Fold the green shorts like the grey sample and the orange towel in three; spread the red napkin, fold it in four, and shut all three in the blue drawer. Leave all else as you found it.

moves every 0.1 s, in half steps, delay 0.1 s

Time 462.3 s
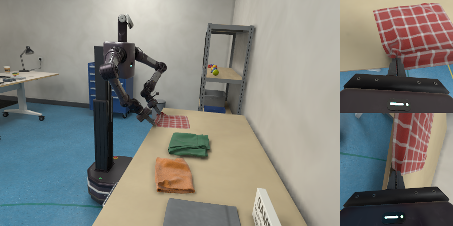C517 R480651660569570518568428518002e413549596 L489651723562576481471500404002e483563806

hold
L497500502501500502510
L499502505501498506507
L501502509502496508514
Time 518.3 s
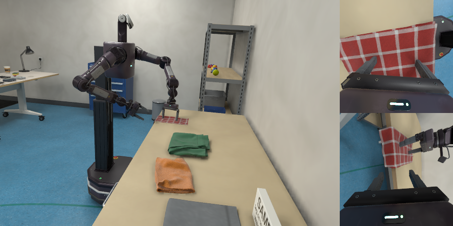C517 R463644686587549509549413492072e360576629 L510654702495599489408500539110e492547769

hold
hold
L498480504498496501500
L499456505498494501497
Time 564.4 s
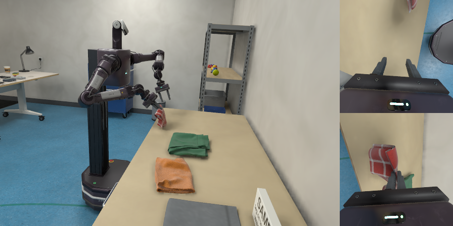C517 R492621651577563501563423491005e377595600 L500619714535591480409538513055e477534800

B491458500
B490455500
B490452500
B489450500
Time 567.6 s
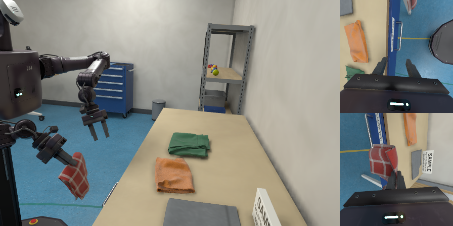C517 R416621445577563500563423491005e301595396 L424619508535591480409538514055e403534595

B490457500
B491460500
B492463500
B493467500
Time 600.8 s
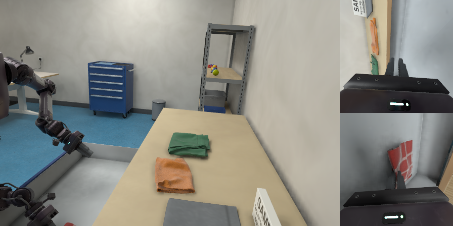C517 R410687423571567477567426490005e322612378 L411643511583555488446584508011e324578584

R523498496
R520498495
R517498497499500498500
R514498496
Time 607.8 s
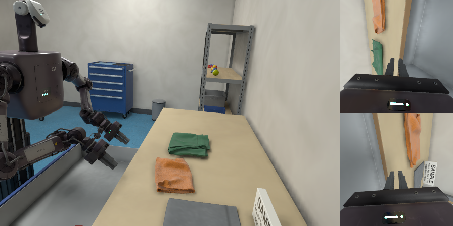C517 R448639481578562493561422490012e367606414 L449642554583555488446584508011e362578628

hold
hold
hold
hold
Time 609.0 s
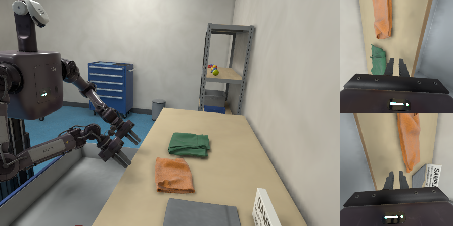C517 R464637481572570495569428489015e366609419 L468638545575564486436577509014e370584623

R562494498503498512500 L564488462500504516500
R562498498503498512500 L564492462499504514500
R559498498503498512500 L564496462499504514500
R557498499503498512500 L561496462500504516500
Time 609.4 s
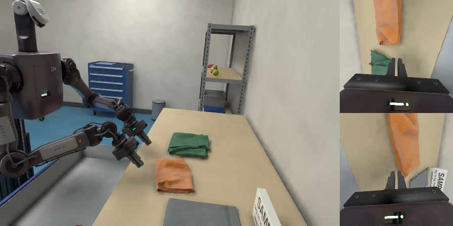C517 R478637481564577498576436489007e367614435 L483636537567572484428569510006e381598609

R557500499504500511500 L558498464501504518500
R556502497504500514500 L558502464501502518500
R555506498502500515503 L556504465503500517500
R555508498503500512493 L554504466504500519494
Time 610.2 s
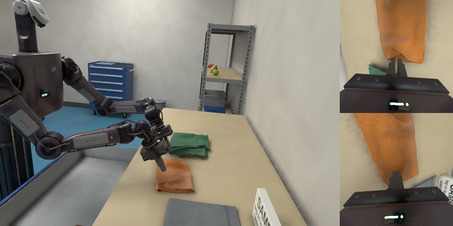C517 R504641481546589501588455487000e390604455 L510638522545588485412546513005e412598575

R525508499501500506500 L527506482501500509500
R503500498501500502500
L493496500500500500500
hold
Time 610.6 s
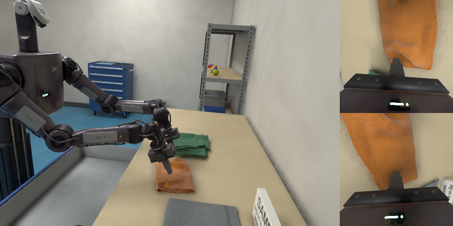C517 R510643481541591502590459487000e398597459 L516640519539591486410541513000e420591567

hold
hold
hold
hold
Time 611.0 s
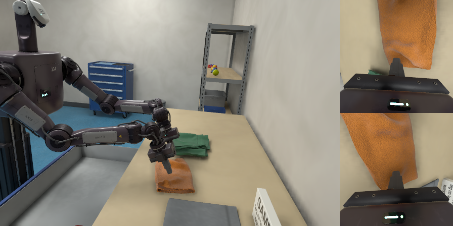C517 R510643481541591502590459487000e398597459 L515640519539591486410541513000e420591567

hold
hold
hold
R505504501 L496508516501500502500
R513512506501500502500 L493518532502500503500
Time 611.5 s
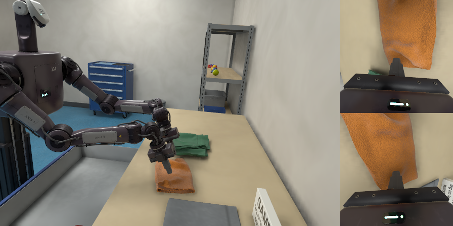C517 R510643481541591502590459487000e398597459 L515640519539591486410541513000e420591567

R512514509500502504500 L492522530
R510510508500502504500 L494520522502500503500
R503510505 L495518512
R500510500 L498516504
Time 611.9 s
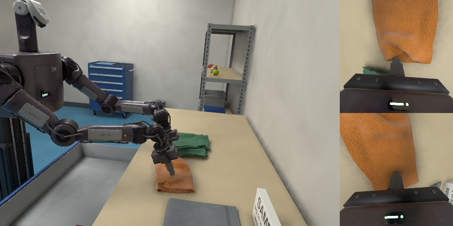C517 R513646483539592502591462486000e403592461 L515645525536592487409538514000e419592570

R499510498 L497518502
R500508500 L497518502500500500500
R500510500501500502500 L497518502
R500508500 L498516501
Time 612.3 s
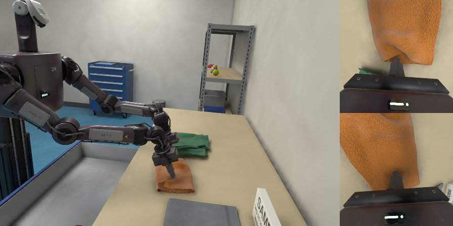C517 R514649483538592502591462486000e404590461 L514650526536592487408538514000e419592570

R497502499
L496500498
L496496498500500500500
hold
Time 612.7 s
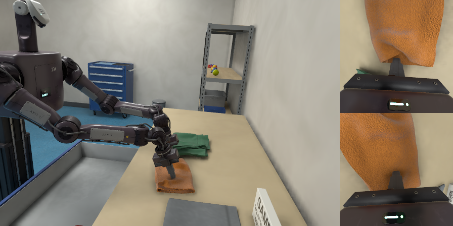C517 R514650483538593502592463486000e405589461 L515652526536592487408538514000e418592571

hold
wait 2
R494496497
hold
hold
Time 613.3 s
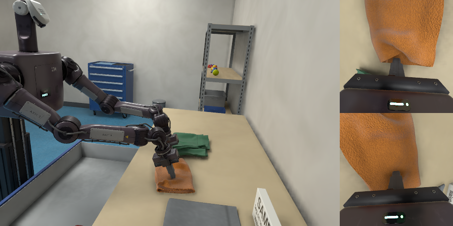C517 R514650483538593502592463486000e404589461 L515652526536592487408537514000e418592570

hold
L497500499
R497500499 L497502499
R499502498 L499504498
L499504498
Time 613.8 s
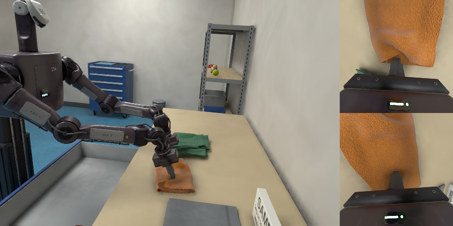C517 R514651483538593502592463486000e405589461 L515652526536592487408537514000e418592570

R496500498 L499502498
R496502498 L499502498
hold
hold
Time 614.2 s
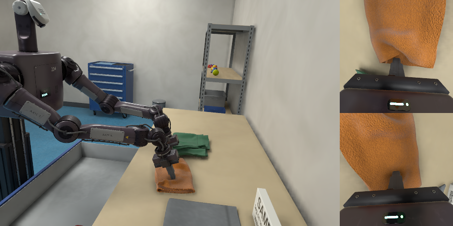C517 R514651483538593502592463486000e405588461 L515653526536592487408538514000e419592570

R499500498 L497504499
hold
R497502499
hold
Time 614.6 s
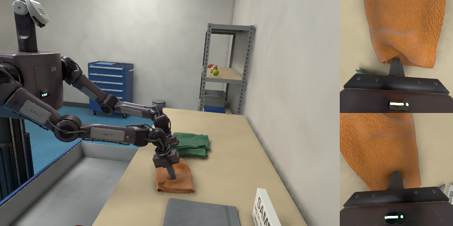C517 R514651483538593502592463486000e406587462 L515653526536592487408538514000e419592570

hold
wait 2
R498502497 L499504498
R499502498500498500500
L496504498499500503500
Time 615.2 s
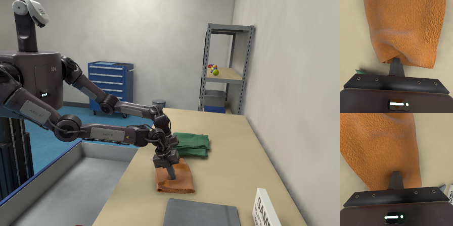C517 R515652483538592502592463486000e406587462 L515653526536592487408538514000e419592570

R496502498
hold
R496502498
R495504499 L495506499
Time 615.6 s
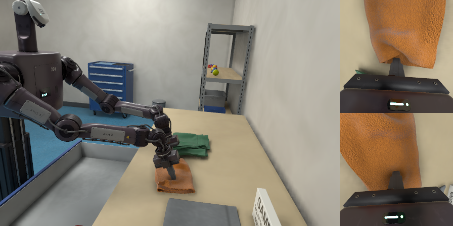C517 R515652483538592503592463486000e406587462 L515653526535593487408537513000e419591569

R492504498 L492506498
R486504496 L487506498
R482504497 L484506496
R476506495 L477508497
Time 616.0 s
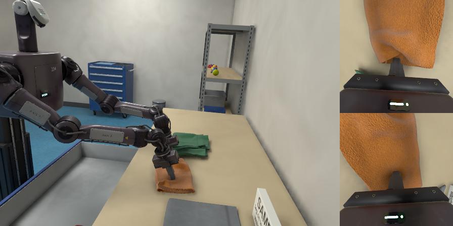C517 R514652483538592503592462487000e405589461 L515653526535593486408537513000e419592570

R469510495 L473508497
R464512494 L467510496
R458514492 L462512495
R451516492 L458514495
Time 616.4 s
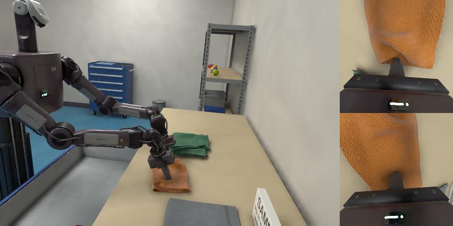C517 R508652483539592503591462487000e399595460 L510653525536592486408538513000e416595572

R449520493 L456516496
R449522493 L456518496
R451526492 L458520495
R451526492 L458520495
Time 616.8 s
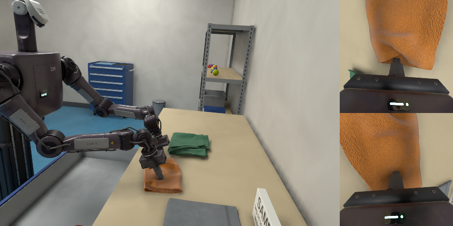C517 R499652482540592503591461486000e390603458 L502653524537592486409538513000e411599574

R451528492 L459522497
R453530491 L459522497
R451530492 L459522497
R449530493 L458522495
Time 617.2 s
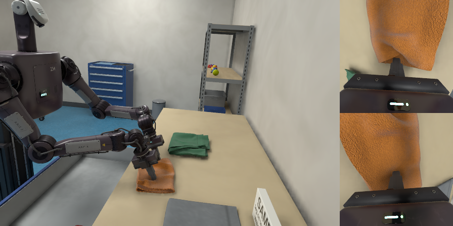C517 R491652481541591503591460486000e383609455 L495653523537592486409539513000e406603576

R451532492 L458524495
R451532492 L459524497
R448532491 L456524496
R446532490 L454524497
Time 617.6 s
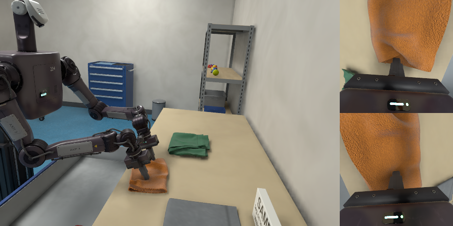C517 R483652481541591503590460486000e376612453 L488653522537592486409539513000e401605578

R444534491 L453524495
R441534491 L451526496
R439536492 L450526494
R442536492 L450526494
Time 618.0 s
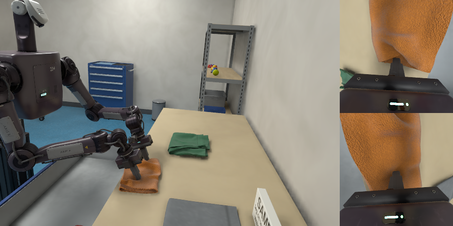C517 R474652480541591503590459486000e367615450 L480653521537592486409539513000e396608579

R444536491 L453526495
R451536492 L459526497
R456536493 L464526498
R464534494 L469524499
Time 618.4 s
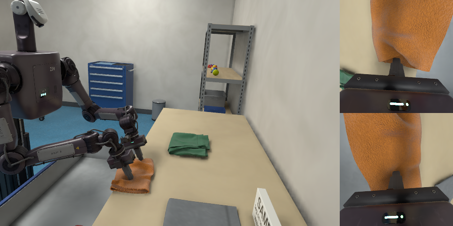C517 R465652479542591503590459486000e360617446 L473653520537592486409539513000e391610580

R468532493 L474524499
R473530493 L478522499
R476528495 L481520499
R481528495
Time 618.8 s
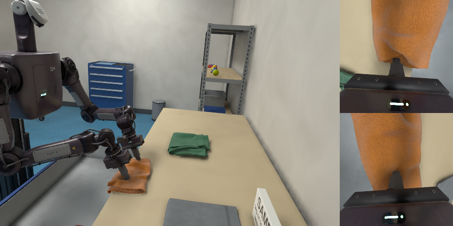C517 R462652479541591503590460486000e356618445 L470653520537592486409539513000e389611581

L488520500
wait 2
R488526495 L490518499
R486522496 L488516500
R485520495 L488514500
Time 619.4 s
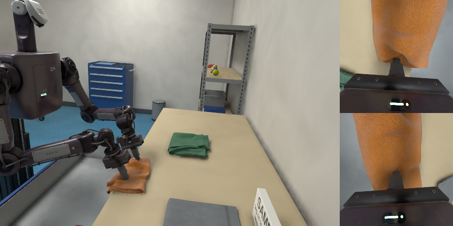C517 R461652479541591503591460486000e356618445 L469653520537592486409538513000e389611580

R486518496 L489512502
R488518495 L489510502
R491516496
R491514496
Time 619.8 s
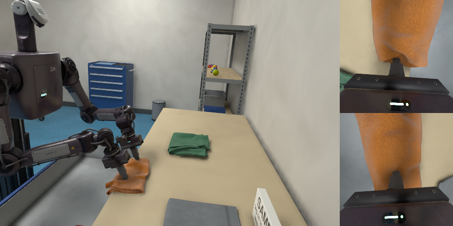C517 R460652479540592503591461486000e355618444 L468653520536592486408538513000e388612579

R491514496 L494508501
hold
R492512498
L493508500
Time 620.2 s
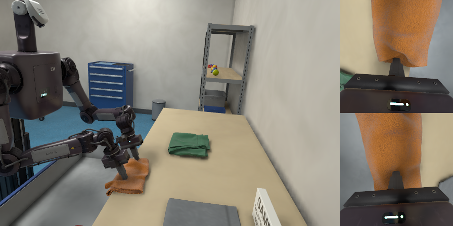C517 R460652479539592503591462486000e355618444 L468653520536592486408537513000e388612579

R494512497
L494506501
hold
R494510497
R494510497499500503510 L496506500501500502510
R492502498499500503506 L496498500500500500506
R490486499497500502508 L494482501502500499508
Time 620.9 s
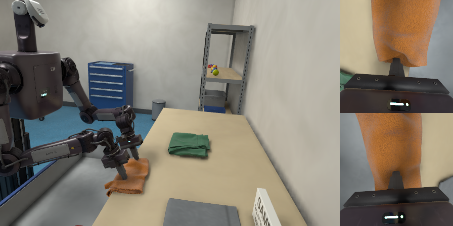C517 R459652478539592503591462486000e355618444 L468653520535592486408537513000e388612579

R488474500 L489470502501502497500e491510466
R488466500499500498520 L486464499501502497514e481516448
R485462497498500492500 L484464500499500491500e474510483
R483460494496500481515 L482460501498498480533e473496557
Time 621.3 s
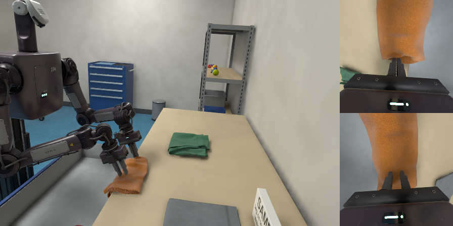C517 R457646479539592501591461487020e355618442 L466646520538592486409539514009e385614572

R476460491496500474500 L475458501497500472500e478476613
R468460489497500472516 L466458497494500471519e491456635
R466466490495498473500 L463464492495500473500e512432635
R467476491496498474500 L463474489496502477500e533410622
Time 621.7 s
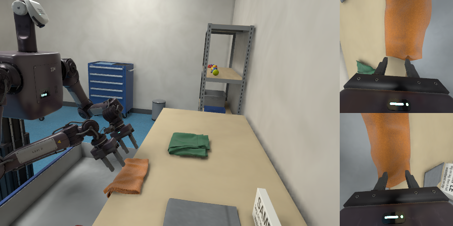C517 R451637477557582499582444489050e352614425 L460637520555582484419557512049e380610592

R470486492497500479511 L467484491495502480511e547398604
R474494495498500485500 L472494496496502481500e550408573
R474502499498498489500 L475502501496500486500e548428542
R473506502498498489500 L475504501496500489500e548444518
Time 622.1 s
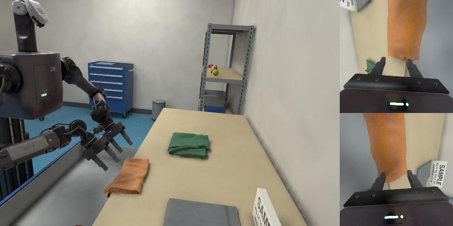C517 R446635475568573497573432490061e362599401 L453635519567572482428569512060e389590614

R475506501498500489500e569444480 L476506498497500490500
R476508498499500491500e569454499 L477506500498498489500
R480506498499500494500e544478507 L481506504
R491502496e501514513 L490504506501498497500
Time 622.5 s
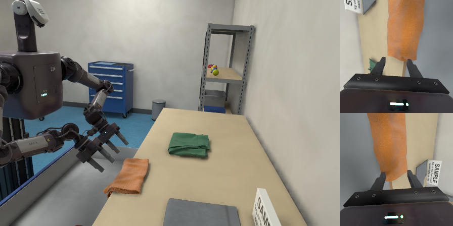C517 R441636474574567497567426491061e377586396 L449635519572567481434574511060e401579615

Re472538516
Re465542516 L495500499
Re462542518
Re457542521
